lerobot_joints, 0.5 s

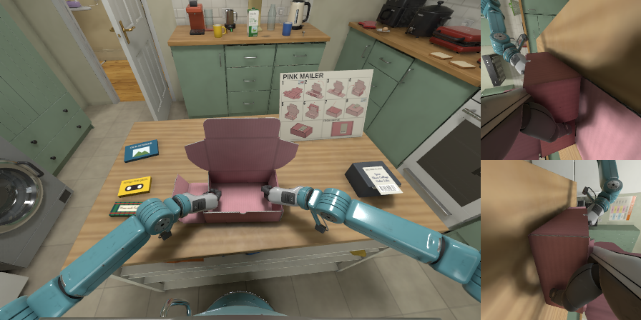R joints 33 47 -61 109 32 -23 -41, 475 -121 831, 72 4 -70, 0 100 7, 13, tips 15 33 122, 21 61 123, 4 61 123. L joints 12 33 -37 111 31 -35 -66, 464 108 827, 77 1 -63, -1 100 0, 0, tips 16 -40 125, 22 -51 126, 5 -52 125. Torso joints 326. Base. Head 0 49. Camera 136 0 1380, 66 0 -75, 0 -100 0
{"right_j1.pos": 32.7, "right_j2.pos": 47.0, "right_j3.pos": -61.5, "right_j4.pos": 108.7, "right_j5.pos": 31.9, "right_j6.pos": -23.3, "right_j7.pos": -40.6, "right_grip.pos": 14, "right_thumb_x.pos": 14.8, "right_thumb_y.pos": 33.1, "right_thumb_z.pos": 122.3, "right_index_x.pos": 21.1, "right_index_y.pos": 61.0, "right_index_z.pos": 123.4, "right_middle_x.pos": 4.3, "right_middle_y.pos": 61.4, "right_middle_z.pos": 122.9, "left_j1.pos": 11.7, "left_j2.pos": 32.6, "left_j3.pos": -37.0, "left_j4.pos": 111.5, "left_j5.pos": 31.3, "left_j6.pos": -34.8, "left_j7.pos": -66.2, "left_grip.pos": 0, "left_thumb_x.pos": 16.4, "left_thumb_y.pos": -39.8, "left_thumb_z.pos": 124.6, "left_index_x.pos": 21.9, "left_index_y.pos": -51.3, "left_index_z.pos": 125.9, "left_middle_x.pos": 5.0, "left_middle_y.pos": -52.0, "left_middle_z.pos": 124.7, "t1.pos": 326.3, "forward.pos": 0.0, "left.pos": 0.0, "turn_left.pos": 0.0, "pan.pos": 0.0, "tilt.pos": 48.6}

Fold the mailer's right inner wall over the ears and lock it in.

{"right_j1.pos": 35.7, "right_j2.pos": 47.8, "right_j3.pos": -64.1, "right_j4.pos": 107.0, "right_j5.pos": 35.5, "right_j6.pos": -21.8, "right_j7.pos": -42.1, "right_grip.pos": 0, "right_thumb_x.pos": 16.6, "right_thumb_y.pos": 46.6, "right_thumb_z.pos": 118.3, "right_index_x.pos": 20.6, "right_index_y.pos": 54.4, "right_index_z.pos": 121.5, "right_middle_x.pos": 4.2, "right_middle_y.pos": 60.3, "right_middle_z.pos": 123.3, "left_j1.pos": 11.2, "left_j2.pos": 33.2, "left_j3.pos": -37.7, "left_j4.pos": 110.8, "left_j5.pos": 31.4, "left_j6.pos": -32.0, "left_j7.pos": -67.7, "left_grip.pos": 1, "left_thumb_x.pos": 23.8, "left_thumb_y.pos": -74.7, "left_thumb_z.pos": 106.2, "left_index_x.pos": 17.9, "left_index_y.pos": -24.5, "left_index_z.pos": 111.0, "left_middle_x.pos": 5.0, "left_middle_y.pos": -46.0, "left_middle_z.pos": 121.4, "t1.pos": 325.1, "forward.pos": 0.0, "left.pos": 0.0, "turn_left.pos": 0.0, "pan.pos": 0.0, "tilt.pos": 48.6}
